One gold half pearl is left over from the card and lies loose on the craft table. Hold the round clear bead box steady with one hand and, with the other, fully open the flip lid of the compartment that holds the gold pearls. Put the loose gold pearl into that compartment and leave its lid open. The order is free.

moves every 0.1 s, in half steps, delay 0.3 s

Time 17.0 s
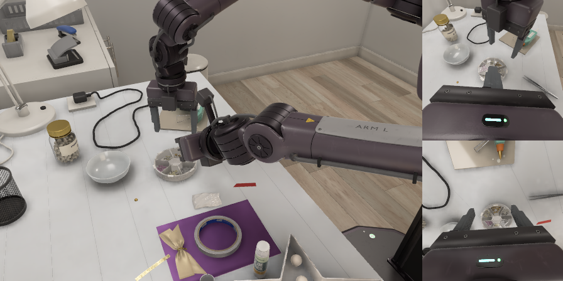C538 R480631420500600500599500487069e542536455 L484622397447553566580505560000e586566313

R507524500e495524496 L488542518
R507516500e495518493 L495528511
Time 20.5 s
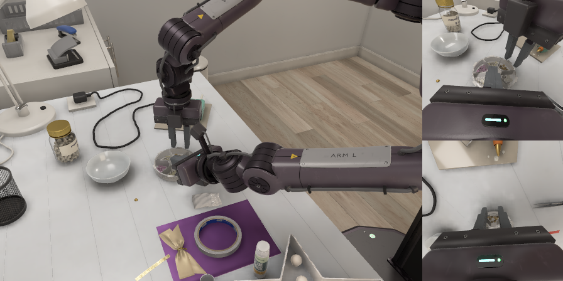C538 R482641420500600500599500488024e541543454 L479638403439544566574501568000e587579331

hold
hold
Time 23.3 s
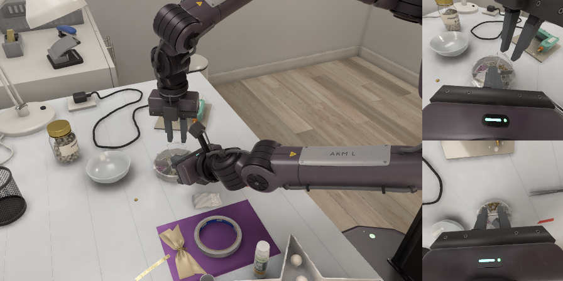C538 R480632414500600500599500488023e541539452 L479638403439546565573501568000e587578330

hold
R500504497
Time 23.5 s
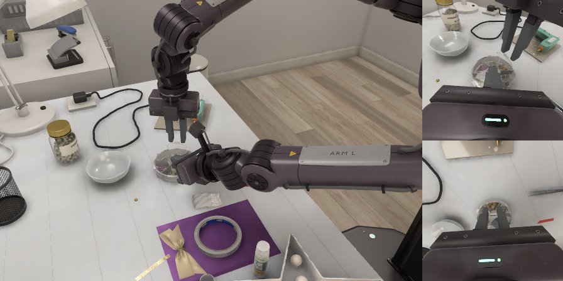C538 R480632415500600500599500488017e541539452 L479638403439546565573501568000e587578330

R500506493
R500502486
R498498480
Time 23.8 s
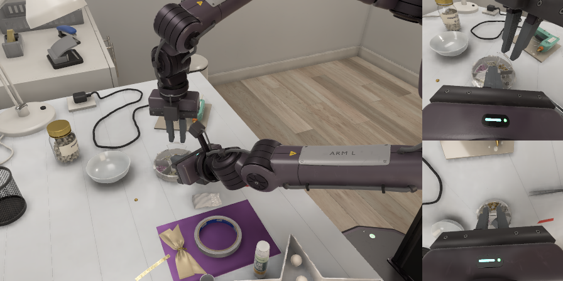C538 R480633414500600500599500488017e541540452 L479638403439546565573501568000e587578330

R499498478
R501500480
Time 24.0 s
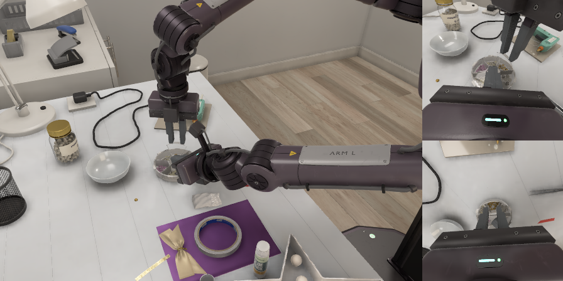C538 R480633413500600500599500488017e541540451 L479638403439546565573501568000e587578330

R500500486
R500500490
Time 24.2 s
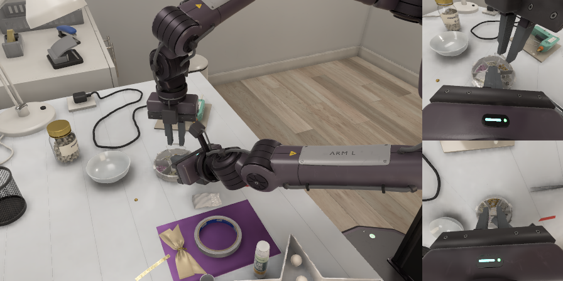C538 R480633411500600500599500488017e540540449 L479638403439546565573501568000e587578330

R500500493
R500496493
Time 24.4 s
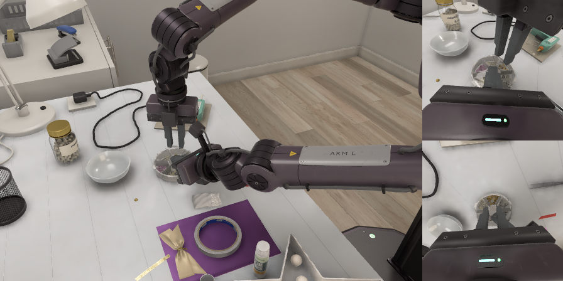C538 R480633409500600500599500488017e540540447 L479638403439546565573501568000e587578330

R501486494
R500476497 L507522493
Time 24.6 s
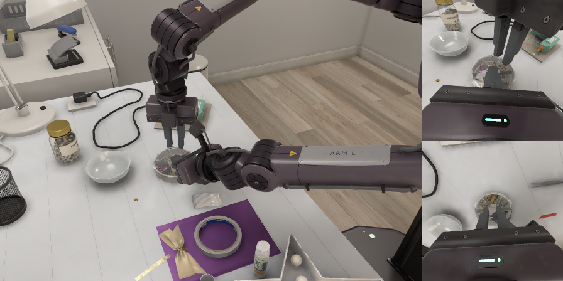C538 R480633409500600500599500488017e540540447 L479638403439546565573501568000e587578330

R503474500
R502476503
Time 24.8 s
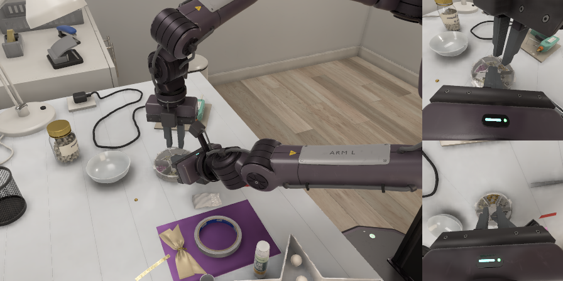C538 R480632409500600500599500488017e540540447 L479638403439546565573501568000e587578330

L507522495
R501494502
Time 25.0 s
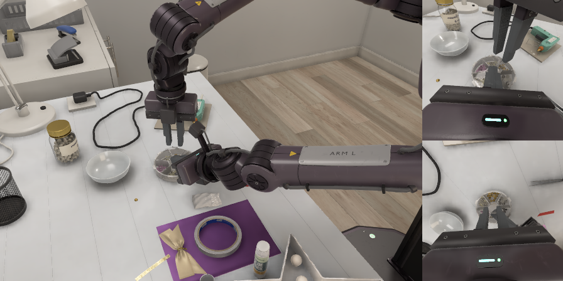C538 R480629408500600500599500488017e540538447 L479638403439546565573501568000e587578330

hold
hold
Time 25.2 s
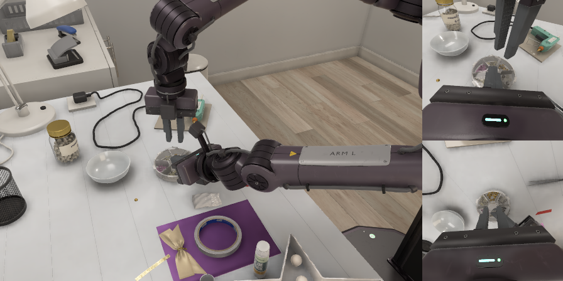C538 R480627409500600500599500488017e540538448 L479638403439546565573501568000e587578330

hold
hold
R502502499
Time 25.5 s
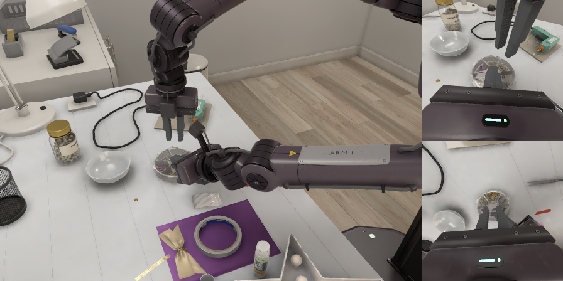C538 R480627409500600500599500488017e540538448 L479638403439546565573501568000e587578330

hold
hold
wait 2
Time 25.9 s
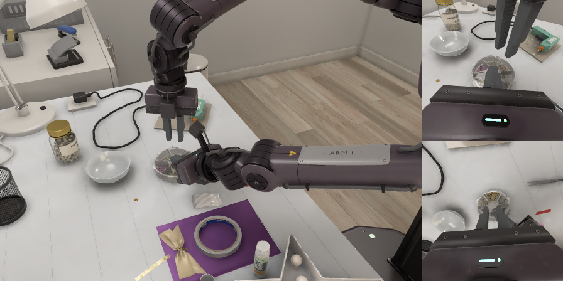C538 R480627409500600500599500488017e540538448 L479638403439546565573501568000e587578330

R500500497499502498500 L508520494
R493500483496504501500 L507506495
R481500467490506502500 L508486494
R469498446483512504500e495510465 L520460483
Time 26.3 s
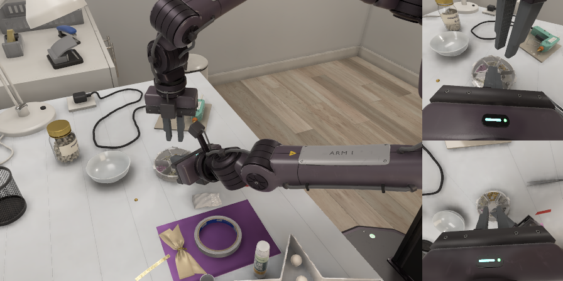C538 R480627409500600500599500487017e540538447 L479638403439546565573501568000e587578330

R461494427477516506500 L536436472
R456494413475518506500 L556426461
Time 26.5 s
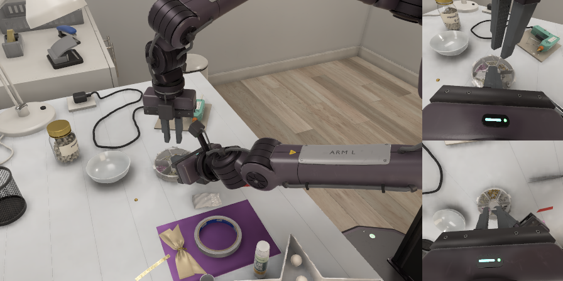C538 R477628405499600496599500485017e540539446 L479638403440548564573500568000e587577328

R453498413473518507500 L567426463
R456514423477514506500 L571436458
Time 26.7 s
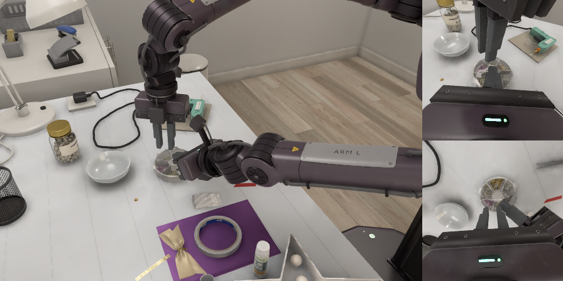C538 R472627398497599488598501479017e539540442 L482631400440548564573501568000e587574317

R463530440483512504500 L573446451
R474546457491508504500 L573452444
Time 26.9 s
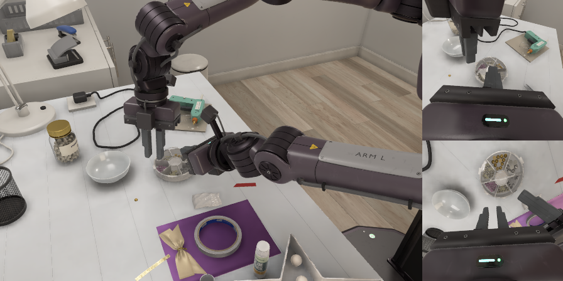C538 R467627387494597478596500472017e539544435 L490623395440548564573501568000e590570305

R485552472 L573456441
R493544480 L573462444
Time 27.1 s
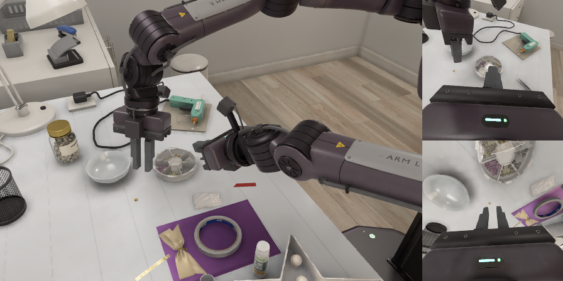C538 R462630381492596472595499468017e539549427 L498617390440549564573501568000e594567295

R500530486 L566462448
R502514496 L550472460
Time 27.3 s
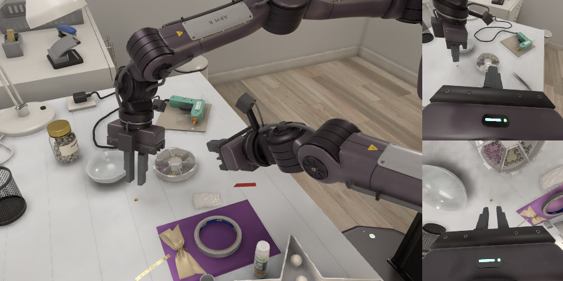C538 R459637377491595471594499467017e541555418 L505612384440549564573501568000e600565286

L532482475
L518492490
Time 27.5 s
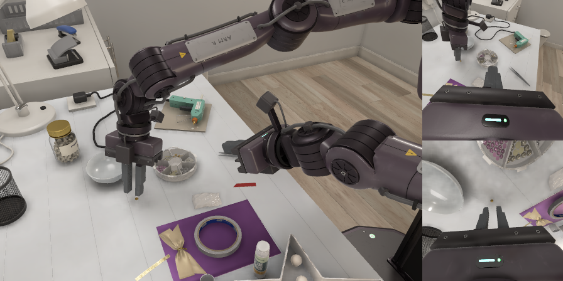C538 R459639375490595471594499467017e542558415 L511609379440548564573501568000e603564282

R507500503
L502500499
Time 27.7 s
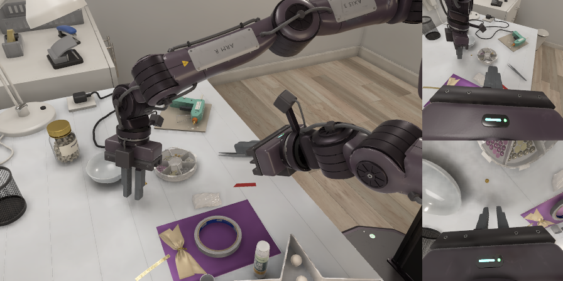C538 R458641375490595471594500467017e543561413 L516606374440548564573501568000e609562275

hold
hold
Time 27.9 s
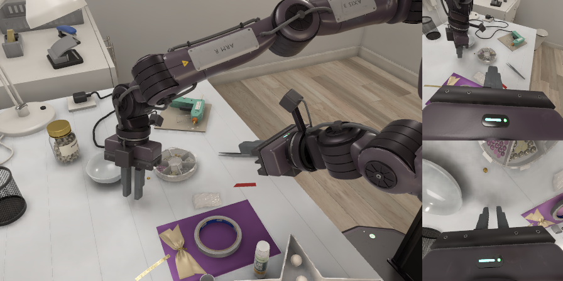C538 R458641375490595471594500467017e543561413 L517606374440548564573501568000e610562275

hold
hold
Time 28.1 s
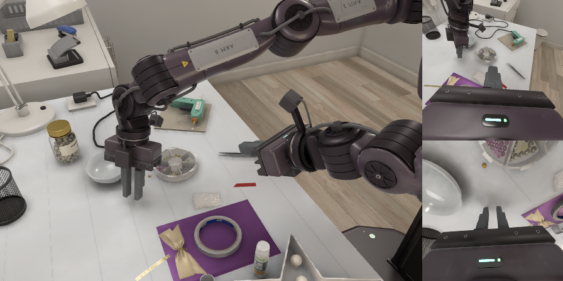C538 R458641375490595471594500467017e543561413 L517606374440548564573501568000e610562275

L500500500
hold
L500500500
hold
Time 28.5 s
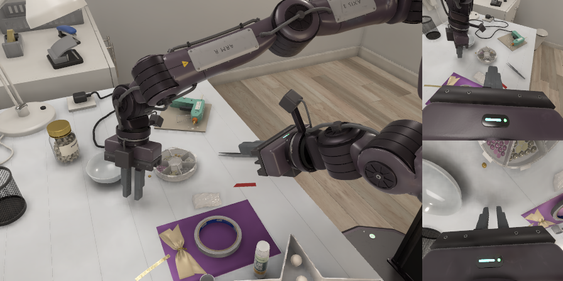C538 R458641375490595471594500467017e543561413 L517606374440548564573501568000e610562275

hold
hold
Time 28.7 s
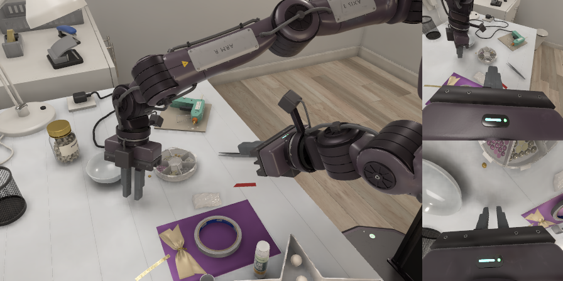C538 R458641375490595471594500467017e543561413 L517606374440549564573500568000e610562275

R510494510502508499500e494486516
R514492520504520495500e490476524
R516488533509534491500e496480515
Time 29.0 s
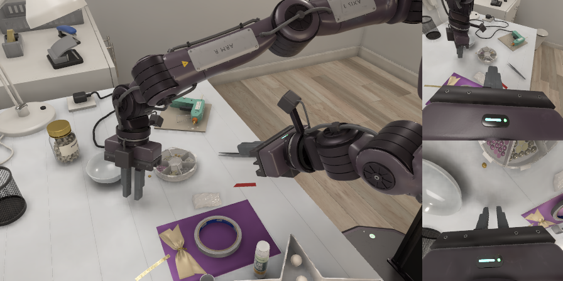C538 R458641375490595471594500467017e543561413 L516606374440549564573500568000e610562275

R519488541510546490500
R519488545512552489500
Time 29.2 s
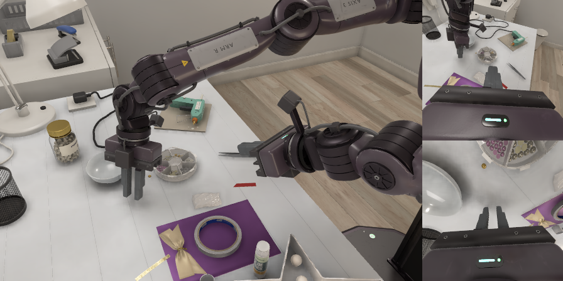C538 R458640376490596472593499462017e541557417 L516606374440548564573500568000e610562275

R520488549512554486500
R520492549512552489500
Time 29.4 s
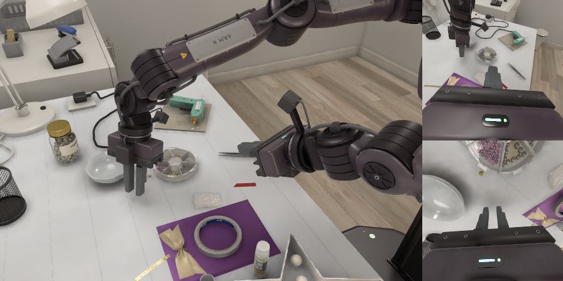C538 R459640380489597478586498449017e540555419 L516606374440549564573501568000e610562275

R516498550511548492500
R514502544511536495500
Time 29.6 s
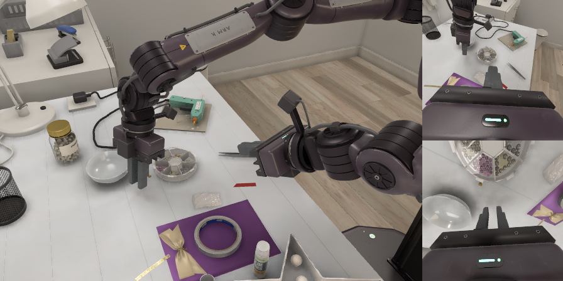C538 R461638385490598484574497432017e541554419 L517606374440549564573501568000e610562275

R512500528508524497500
R510498515
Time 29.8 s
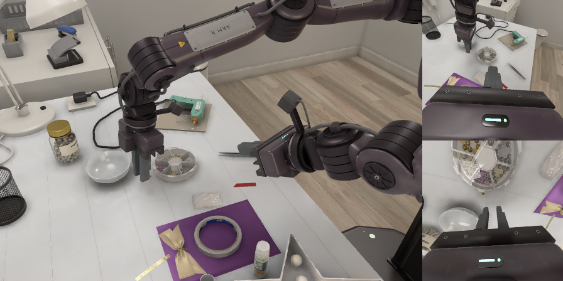C538 R462638389491599489562497422017e541554419 L516606374440548564573500568000e610562275

R509498506500504500500
hold
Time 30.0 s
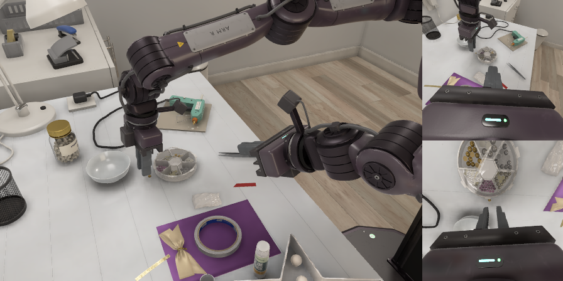C538 R462638394492599494550499413017e541556417 L516606374440549564573501568000e610562275

hold
hold
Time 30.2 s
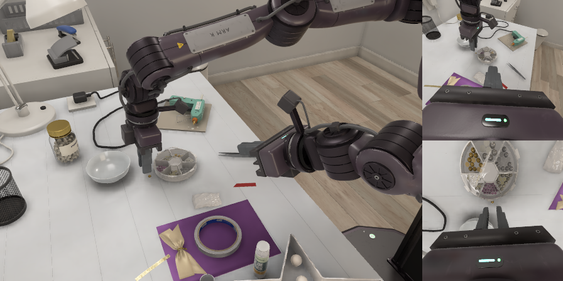C538 R462638395492600496545500411017e541556417 L516606374440549564573500568000e610562275

hold
R508510501
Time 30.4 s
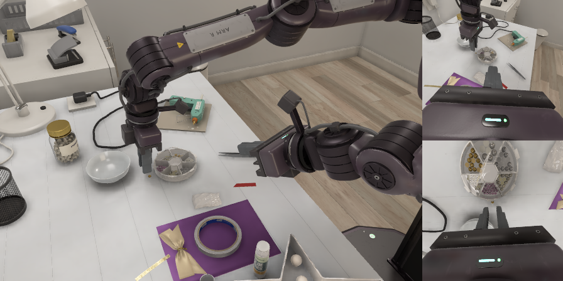C538 R462638395492600496545500411017e541556417 L516606374440549564573501568000e610562275

R510522500501498502500
R509526499
R507524500
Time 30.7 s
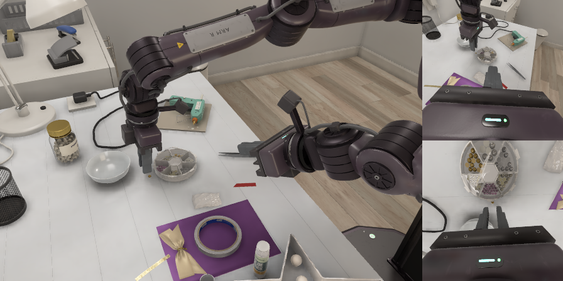C538 R462639396492600496545500411017e541557417 L517606374440548564573501568000e610562275

R507518500
R507512503e502510499 L503498500
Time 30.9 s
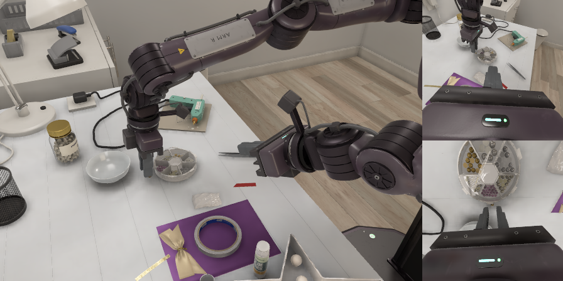C538 R463643395492600496545500411017e542559416 L516606374440549564573501568000e610562275

Re500502503
hold
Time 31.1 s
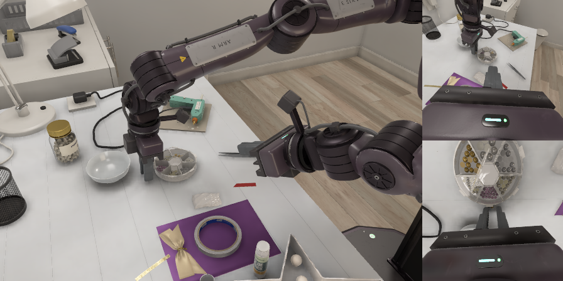C538 R463645395492600496545500411017e542560415 L516606374440549564573500568000e610562275

hold
hold
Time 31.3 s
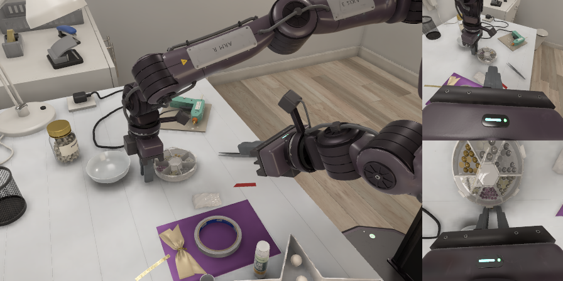C538 R463645395492600496545500411017e542560416 L517606374440548564573501568000e610562275

R507504503500500500490
hold
hold
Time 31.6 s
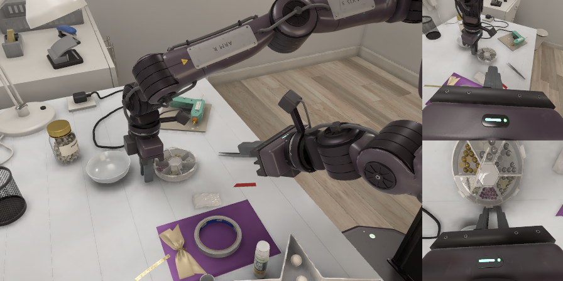C538 R463645395492600496545500411017e542560416 L517606374440548564573501568000e610562275

hold
hold
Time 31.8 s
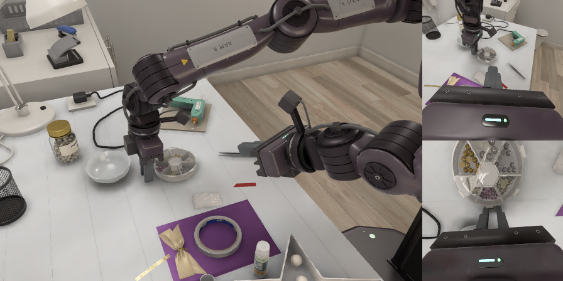C538 R463645395492600496545500411017e542560416 L517606374440548564573501568000e610562275

hold
hold
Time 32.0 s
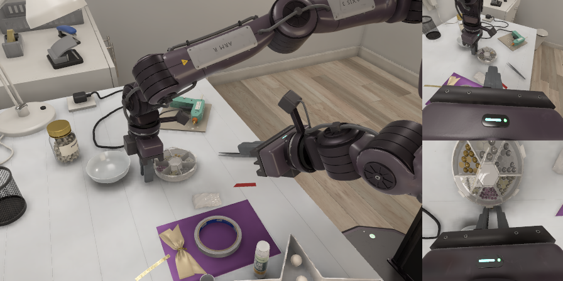C538 R463645395492600496545500411009e542560416 L517606374440548564573501568000e610562275

R508496501
R508484501500500500496
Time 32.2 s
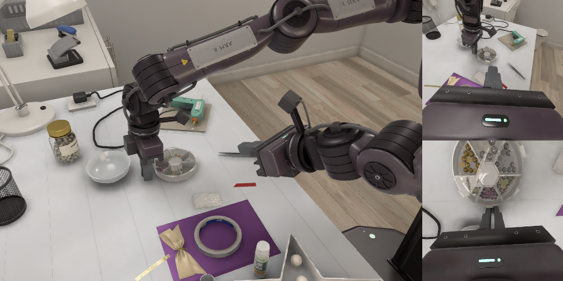C538 R462645395492600496545500411007e542560416 L517606374440548564573501568000e610562275

R508468501
R510460503
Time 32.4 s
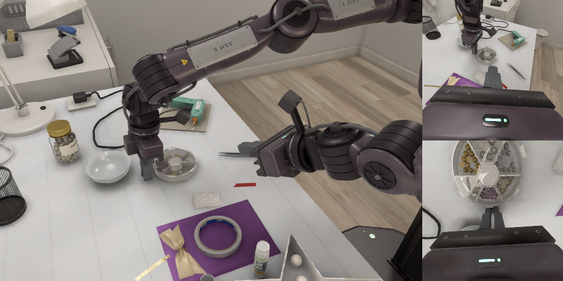C538 R462645395492600496545500411007e542560416 L517606374440548564573501568000e610562275

R510464503501500502509
R508472501500500500490
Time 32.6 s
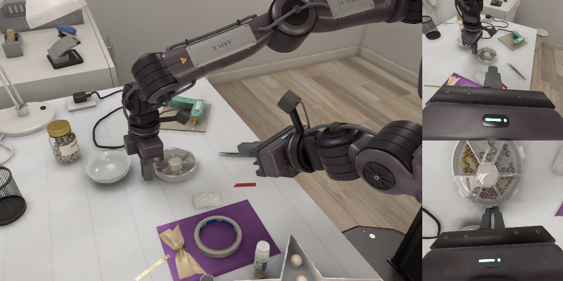C538 R463644395492600496545500411007e542559416 L516606374440549564573500568000e610562275

R508484501
hold
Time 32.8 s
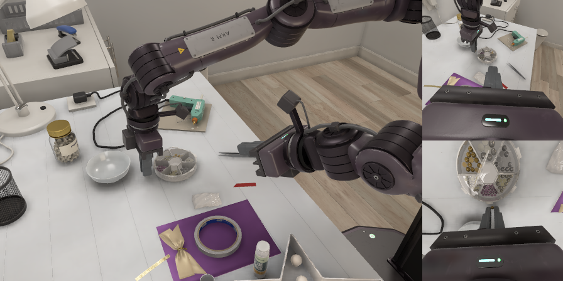C538 R463639395492600496545500411006e541555418 L517606374440548564573501568000e610562275

hold
R510498503500500500509
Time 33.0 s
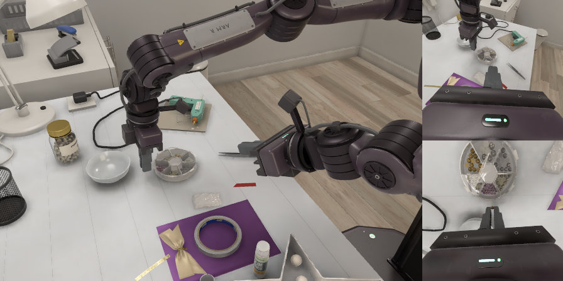C538 R463637395492600496545500411006e541554418 L517606374440548564573501568000e610562275

R510498503501500502490
hold
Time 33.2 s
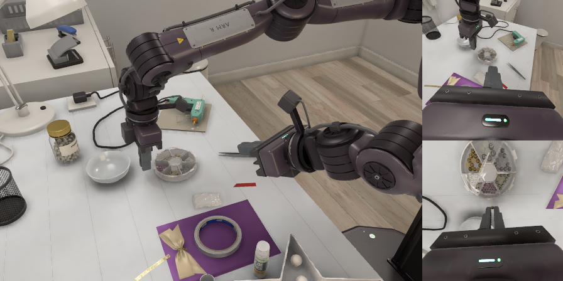C538 R463637395492600496545500411006e541554418 L516606374440549564573500568000e610562275

R507498503500500500500
Re501504492
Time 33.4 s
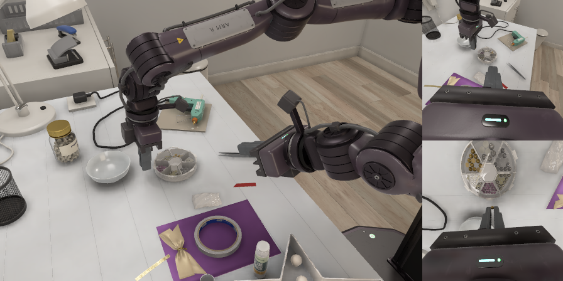C538 R463637395492600496545500411006e541554418 L516606374440549564573500568000e610562275

hold
hold
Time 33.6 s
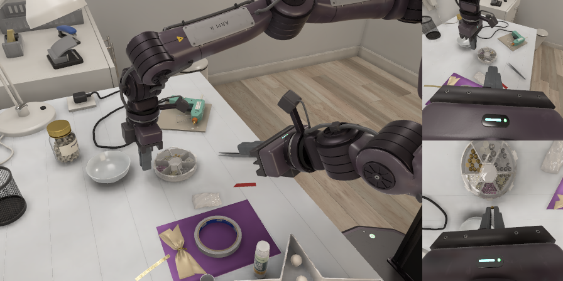C538 R463637395492600496545501411006e541554418 L517606374440549564573501568000e610562275

hold
hold
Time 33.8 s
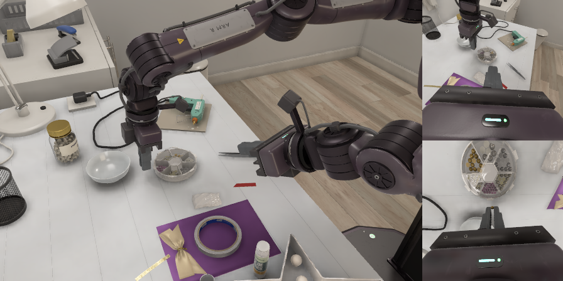C538 R463637395492600496545500411006e540553419 L516606374440549564573500568000e610562275

R510498508498494501500
R510498515496488501500
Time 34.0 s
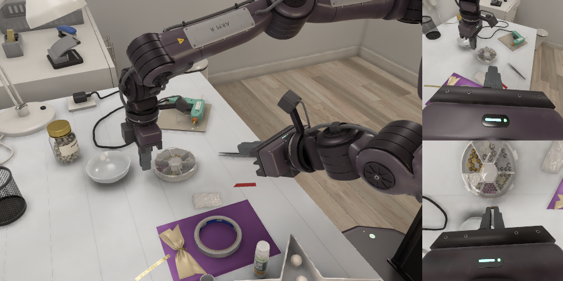C538 R463637395492600496545500411006e540553419 L517606374440549564573501568000e610562275

R509494523492482503500
R510494528489476505500
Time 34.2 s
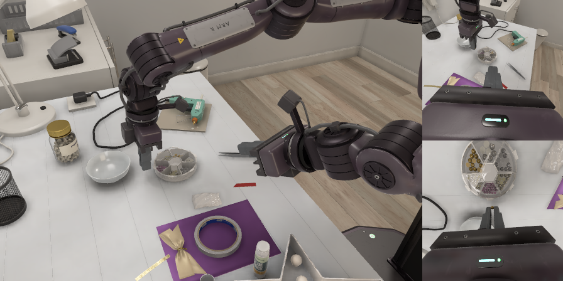C538 R463637395492600496547500412006e540552421 L517606374440548564573500568000e610562275

R509492530486470505500
R509492530486468505500
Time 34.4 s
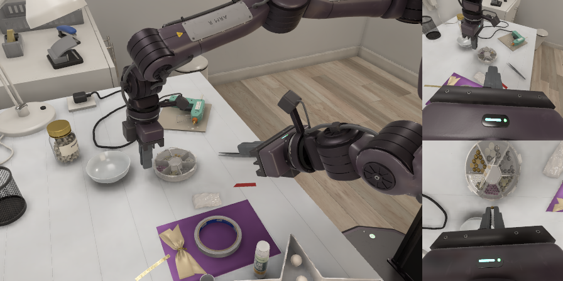C538 R463637397492599494551499414006e539552424 L516606374440548564573500568000e610562275

R511494529486468505500
R511494529487468506500
